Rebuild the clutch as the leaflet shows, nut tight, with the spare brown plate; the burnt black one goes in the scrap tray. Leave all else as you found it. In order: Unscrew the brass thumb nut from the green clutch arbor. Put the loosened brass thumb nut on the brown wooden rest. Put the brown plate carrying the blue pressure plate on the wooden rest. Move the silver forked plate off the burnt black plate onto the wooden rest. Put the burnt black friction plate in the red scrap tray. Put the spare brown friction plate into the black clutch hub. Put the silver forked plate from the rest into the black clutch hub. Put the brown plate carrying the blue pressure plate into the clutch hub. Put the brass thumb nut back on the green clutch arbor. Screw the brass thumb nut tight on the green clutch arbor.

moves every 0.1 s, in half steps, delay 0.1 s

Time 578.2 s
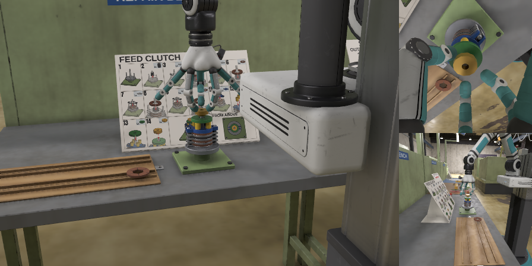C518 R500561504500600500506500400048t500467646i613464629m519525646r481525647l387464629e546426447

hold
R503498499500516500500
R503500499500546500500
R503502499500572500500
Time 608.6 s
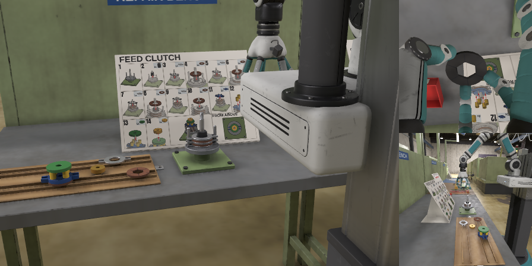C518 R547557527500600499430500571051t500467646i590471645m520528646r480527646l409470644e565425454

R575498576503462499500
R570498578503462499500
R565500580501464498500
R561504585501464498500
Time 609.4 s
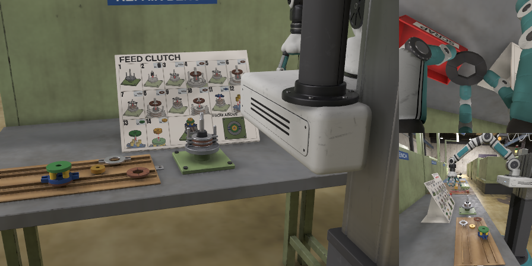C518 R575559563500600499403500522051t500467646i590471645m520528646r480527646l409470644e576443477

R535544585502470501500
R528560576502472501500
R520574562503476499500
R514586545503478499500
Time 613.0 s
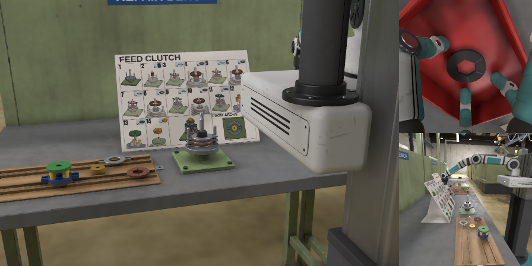C518 R585597589500600500401500486075t500454646i610464631m527537646r473537646l390464632e580489497

Rt500509498i494502505m495493499r505493499l506502505
Rt500507498i493503506m495494499r504494499l506502505
R501488498t500494502i509497492m502503502r497504502l495498496
R501468498m503504502r496506502l493498494
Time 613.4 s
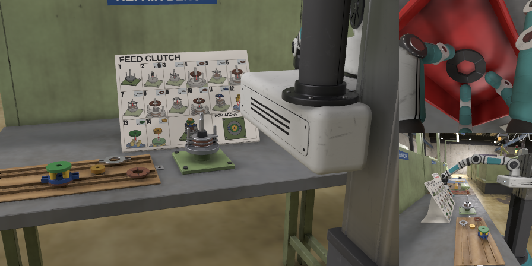C518 R585597589500600500401500486056t500465644i602467638m521530645r479529645l394466635e580489497

R501444498t500494502i509497492m503504501r497505501
R501424498
R498408488500504500500l498499498
R493400474498510499500
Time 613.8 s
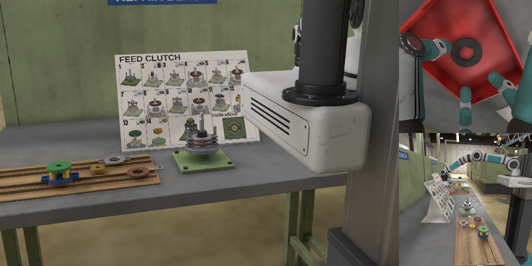C518 R585586589500600500401500486068t500458647i613463629m525534647r475535647l389464631e580481496

R489408452498514499500
R483428429500516500500l499500499
R476444410499518502500
R468458397497522501500
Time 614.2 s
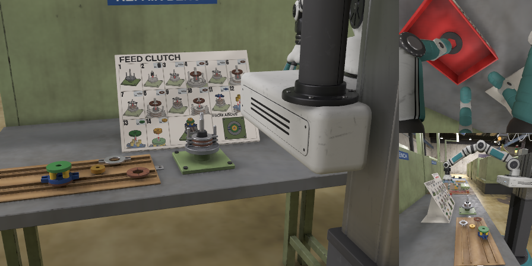C518 R582568580500600501400501495069t500458647i613463629m525534647r475535647l387463629e579459488

R463472388498526499500
R456484385498528499500l498499498
R451492386499528502500
R446496388499530502500
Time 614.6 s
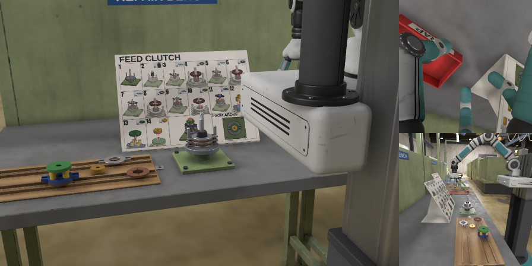C518 R573561553500600501401500517069t500458647i613463629m525534647r475535647l388464630e575439473

R441498390498532499500r500499500l500500499
R435498394498532499500
R431498399497534501500l499500499
R427498404497534501500l498499498
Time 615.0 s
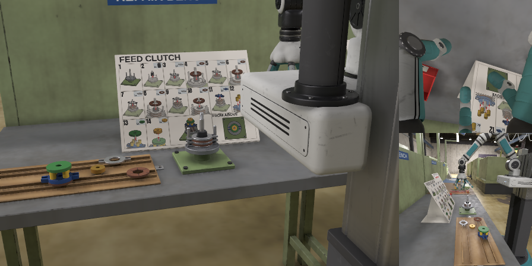C518 R561561532501600501407500537069t500458647i613463629m525534647r475534647l389464631e570427459

R421500408499534502500l498499498
R415500412499536502500l497499497
R411498417499536502500
R406498423497534501500
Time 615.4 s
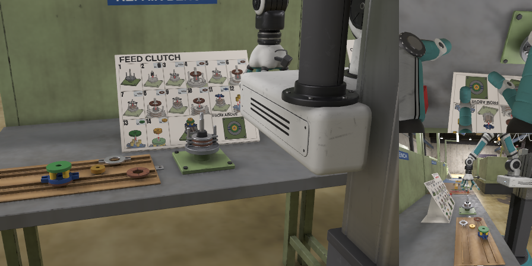C518 R541561510501600501423500563068t500458647i613463629m525534647r475534647l389464631e564422448

R402498428499534502500
R398498433499534502500
R395498440499534502500
R390498447499532502500
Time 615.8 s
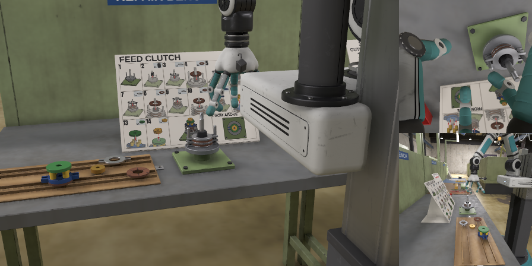C518 R522561496501600501439500579068t500458647i613463629m525534647r475534647l389464631e557420440

R388500453499532502500
R385502458499530502500
R383506464499530502500
R383514468499528504500
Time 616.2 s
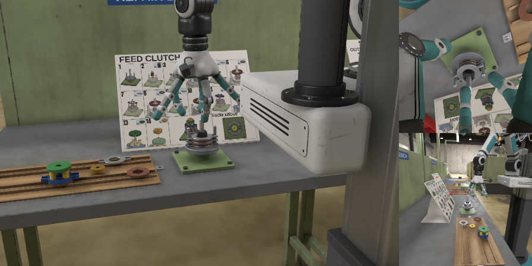C518 R494562484501600501462500593068t500458647i613463629m525534647r475534647l389464631e546422438

R384526473499526504500
R390542479499524502500
R401560484499520502500
R426580490499518502500
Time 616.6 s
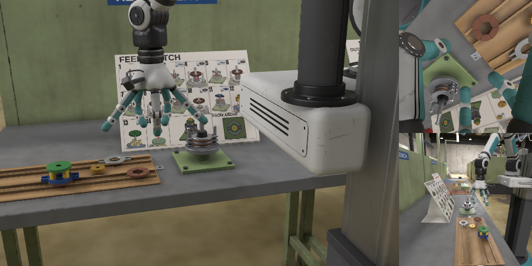C518 R473567479501600500479500598068t500458647i613463629m525534647r475534647l389464631e531431440

R455586495499514502500
R479572498501508503500
R496550500
R502530501
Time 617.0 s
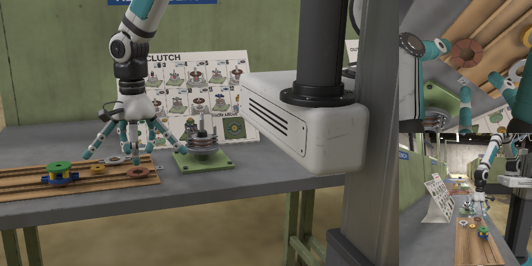C518 R461584477501600500490500599068t500458647i613463629m525534647r475534647l389464631e518444444

R502518501499500502500
R500508500
hold
R503498499
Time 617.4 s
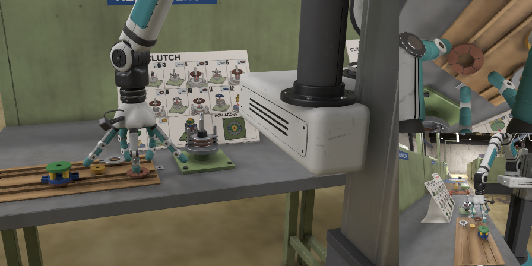C518 R461589477500600500490500600068t500458647i613463629m525534647r475534647l389464631e516447445

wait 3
R504498500
hold
hold
R502512501
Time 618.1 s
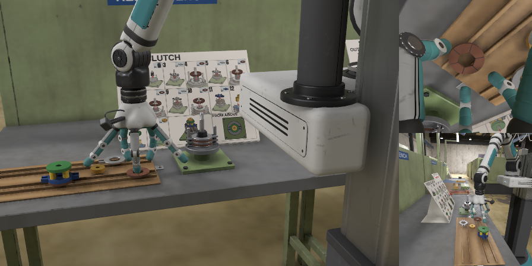C518 R461589478500600500490500600068t500458647i613463629m525534647r475534647l389464631e516446445

R500524500
R500528500
R503522499
R503512499
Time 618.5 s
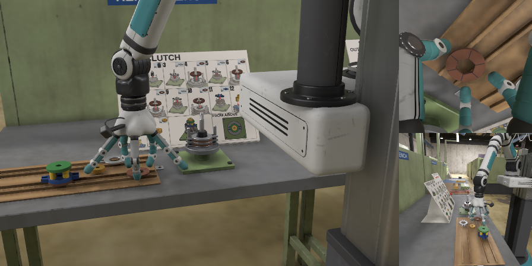C518 R461595478500600500490501600068t500458647i613463629m525534647r475534647l389464631e514450447

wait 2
R503498499
Rt500502500m499499500r501499500
Rt500506500m497496500r503496500
Rt500509500m495493500r505493500
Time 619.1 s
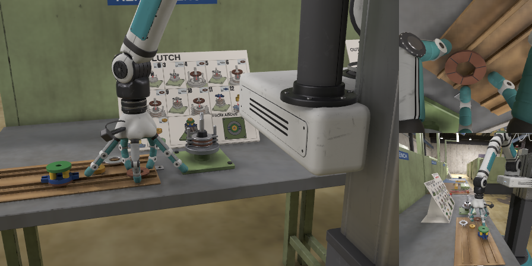C518 R461596478500600500490500600068t500458647i613463629m525534647r475534647l389464631e513451447

Rt500506500m494491500r506492500
Rt500506500m497496500r503496500
Rt500502500m500499500r500499500
Rt500505498i499500501m498497499r501498499l499500499
Rt500508496i496501504m496494497r504495497l502501502
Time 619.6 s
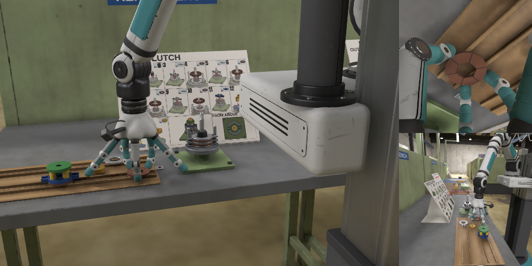C518 R461596478500600500490500600053t500466648i613463629m521529647r480528647l389464631e513451447

Rt500510496i493502506m495492497r505493497l505502505
Ri493502506l507502506
R503494499t500508497i494502505l507502505
R503478499i494502505m495492497l506502504
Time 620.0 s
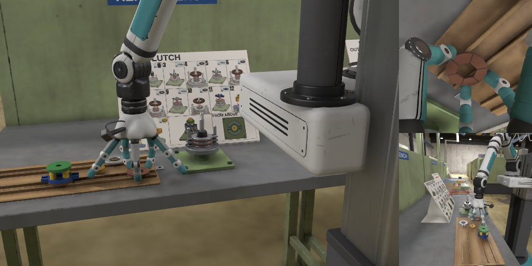C518 R461596478500600500490500600052t500467646i607465634m520528647r480528646l394466635e513451447

R503454499500496500500i494502505r504494498l504501503
R507424503500490500500l506502504
R515402506500484500500
R526396515500478500500l502501501
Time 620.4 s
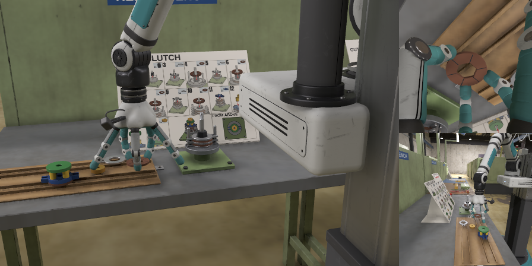C518 R462587478500600500487500599051t500467646i600467640m520528647r480527646l400467640e517445445

R540400525500476500500l502501501
R555412535500474500500
R569428543500470500500l503501502
R579446549501470498500
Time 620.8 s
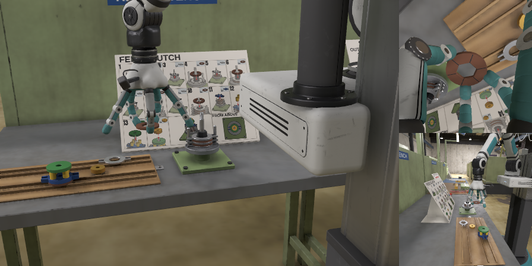C518 R468568483499600500472500596051t500467646i600467640m520528647r480527646l404469642e530432442

R586462554501472498500
R591478558501474498500
R591492558501476498500
R576512548500480500500
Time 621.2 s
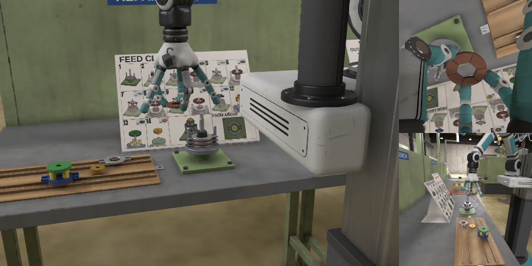C518 R488557496500600500449500586051t500467646i600467640m520528647r480527646l406470644e542426443

R557530534500486500500
R533548520
R513558505501498498500
R503554499
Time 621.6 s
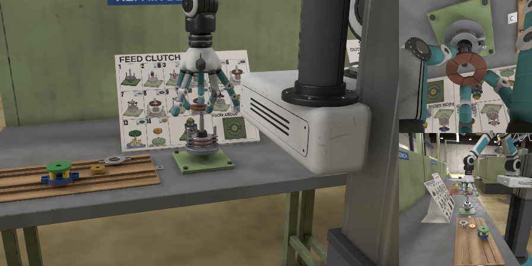C518 R500563504500600500440500580051t500467646i600467640m520528647r480527646l406470644e545428449

R501540498
R503526499
R503516497
hold
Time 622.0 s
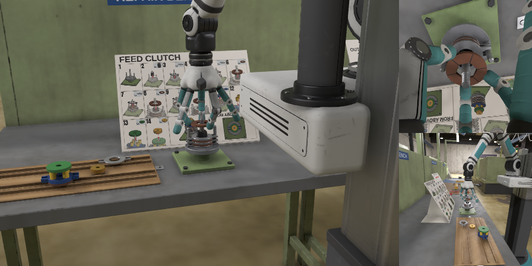C518 R500573504500600499440501580051t500467646i600467640m520528647r480527646l407470644e541432453

R503500499
hold
hold
R501506496500498500500
R501514496500496500500
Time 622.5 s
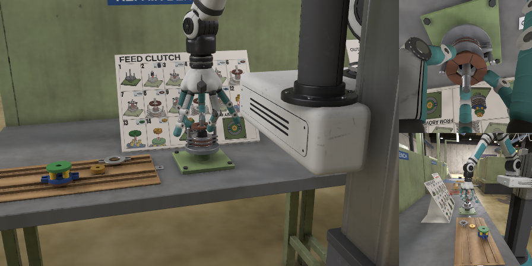C518 R500574504500600500440500580051t500467646i600467640m520528647r480527646l407470644e541433454

R503516499
R503516499
R503518499
R503518499
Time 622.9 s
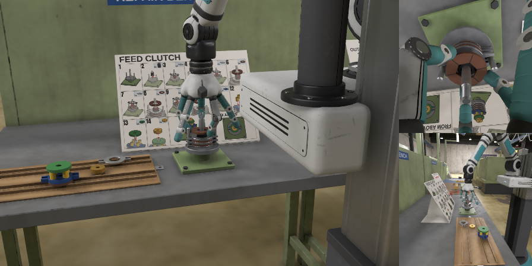C518 R500578504500600500439501579051t500467646i600467640m520528647r480527646l407470644e539434455

R503508499
hold
hold
hold
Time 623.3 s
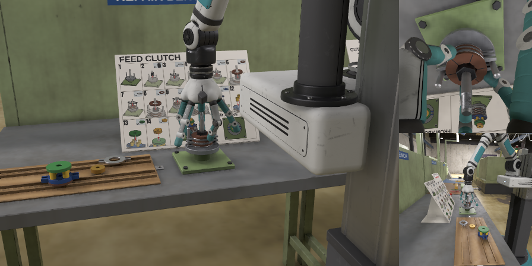C518 R500581504500600500439500579051t500467646i600467640m520528647r480527646l407470644e538436457

R501500498t500504499m498496499r502497499
Rt500501500m500499500r500499500
Rt500499500m500501500r500501500
Rm501501500r500501500
Rt500499500m501501500r500501500
Rm501501500r499501500
Rt500495500i501500499m503504500r497504500l499500499
Rt500493500i507498495m504505500r496506500l490497493
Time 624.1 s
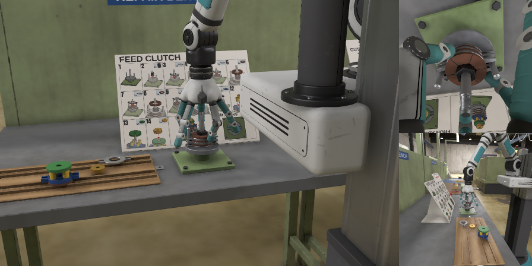C518 R500581504500600500439500579056t500465647i600467640m522530647r479529647l407470644e538436457

Ri508498494l486495490
Ri508497493l486495489
Ri507498494l490497492
Ri506498495l494498495
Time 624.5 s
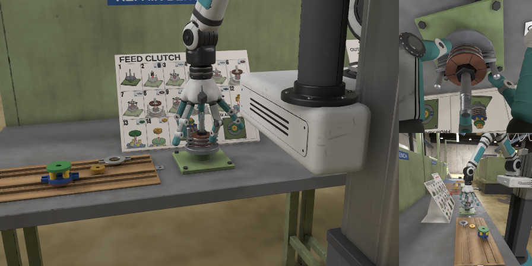C518 R500581504500600500439500579069t500458647i607465634m525534647r475534647l393465634e538436457

R503486499l496499497
R503466499l498499498
R496440499i501500499
R486416497500504500500
